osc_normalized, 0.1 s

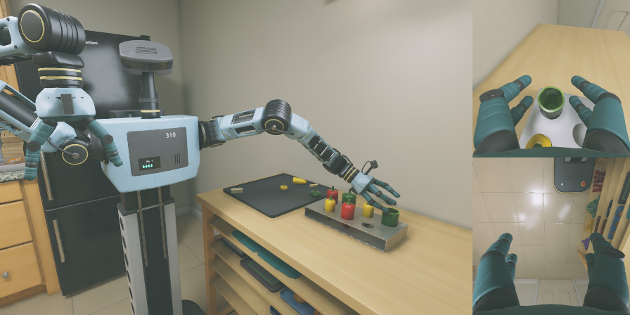R 382 -250 1219, 0 0 -100, 0 100 0, 112, tips 19 -66 131, 19 66 131, -19 66 131, -19 -66 131. L 599 607 983, 86 20 -47, 22 -97 0, 58, tips 19 37 131, 19 -37 131, -19 -38 131, -19 38 131. Base. Camera 906 -276 1330, -78 58 -23, 60 80 -1

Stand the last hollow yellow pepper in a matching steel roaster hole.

[0.000, 0.000, 0.000, 0.000, 0.000, 0.000, -1.00, 0.000, 0.000, 0.000, 0.000, 0.000, 0.000, 0.000, 0.000, 0.000, 0.000, 0.000, 0.000, -0.058, 0.011, 0.096, 0.061, 0.035, -0.036, 0.14, 0.000, 0.000, 0.000, 0.000, 0.000, 0.000, 0.000, 0.000, 0.000, 0.000, 0.000, 0.000, 0.000, 0.000, 0.000]
